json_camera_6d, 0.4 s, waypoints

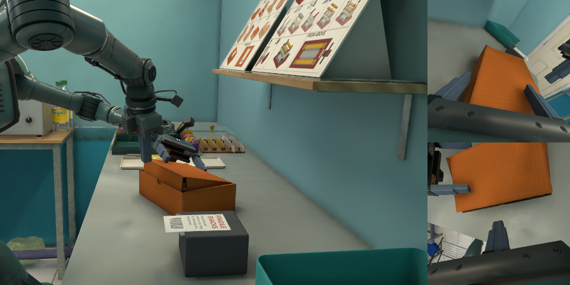R -162 34 980, 1 90 43, 57 35 -75, 0. L -79 60 1121, 37 45 -81, -79 -31 -53, 110. Base. Camera 361, 4 -98 -19
{"right": {"position": [-0.162, 0.034, 0.980], "rotation": [0.825, -0.251, 0.507, 0.565, 0.347, -0.748], "gripper": 0.000}, "left": {"position": [-0.079, 0.060, 1.121], "rotation": [0.487, -0.839, -0.244, -0.791, -0.306, -0.529], "gripper": 0.110}, "base": [0.000, 0.000, 0.000]}

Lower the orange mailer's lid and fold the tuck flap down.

{"right": {"position": [-0.160, 0.035, 0.980], "rotation": [0.827, -0.243, 0.507, 0.562, 0.348, -0.751], "gripper": 0.000}, "left": {"position": [-0.083, 0.088, 1.125], "rotation": [0.476, -0.826, -0.301, -0.802, -0.267, -0.535], "gripper": 0.110}, "base": [0.000, 0.000, 0.000]}
